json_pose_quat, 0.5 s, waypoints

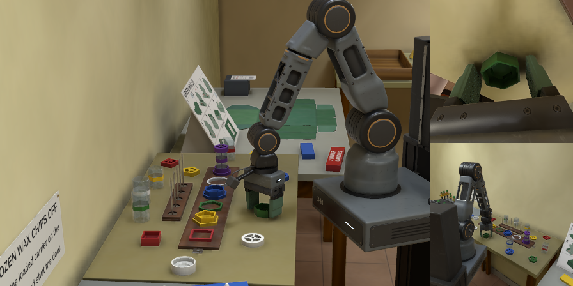R 348 -30 19, 0 0 -100, 47 -88 0, 67. Base. Camera 955 1569 758, -27 -91 -31, -95 30 -3
{"arm": {"position": [0.348, -0.030, 0.019], "rotation": [0.002, 0.970, 0.242, 0.000], "gripper": 0.067}, "base": [0.000, 0.000, 0.000]}

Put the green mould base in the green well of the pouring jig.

{"arm": {"position": [0.349, -0.030, 0.019], "gripper": 0.010}}
